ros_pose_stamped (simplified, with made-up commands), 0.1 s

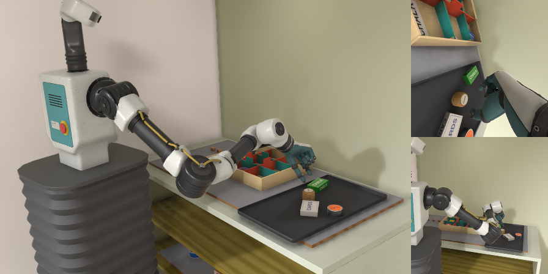R 486 -540 106, 12 -47 -87, 97 24 0, 31, tips 15 15 125, 15 79 126, 6 43 75, -10 40 66, -21 39 59. Base. Camera -748 -1301 689, 68 68 -29, 69 -72 -6
pose: {position: {x: 0.4862, y: -0.5400, z: 0.1060}, orientation: {x: 0.595, y: 0.764, z: -0.153, w: 0.198}}
gripper: {position: 0.0311}
thumb: {thumb_x: 0.0150, thumb_y: 0.0148, thumb_z: 0.1246}
index: {index_x: 0.0149, index_y: 0.0786, index_z: 0.1258}
middle: {middle_x: 0.0063, middle_y: 0.0431, middle_z: 0.0745}
ring: {ring_x: -0.0098, ring_y: 0.0398, ring_z: 0.0656}
little: {little_x: -0.0210, little_y: 0.0387, little_z: 0.0594}
base: {forward: 0.0000, left: 0.0000, turn_left: 0.000}

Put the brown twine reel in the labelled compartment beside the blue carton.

pose: {position: {x: 0.4830, y: -0.5463, z: 0.1053}, orientation: {x: 0.604, y: 0.756, z: -0.156, w: 0.195}}
thumb: {thumb_x: 0.0149, thumb_y: 0.0149, thumb_z: 0.1246}
index: {index_x: 0.0149, index_y: 0.0784, index_z: 0.1258}
middle: {middle_x: 0.0063, middle_y: 0.0431, middle_z: 0.0746}
ring: {ring_x: -0.0098, ring_y: 0.0399, ring_z: 0.0652}
little: {little_x: -0.0208, little_y: 0.0386, little_z: 0.0593}
base: {forward: -0.0001, left: 0.0000, turn_left: 0.000}
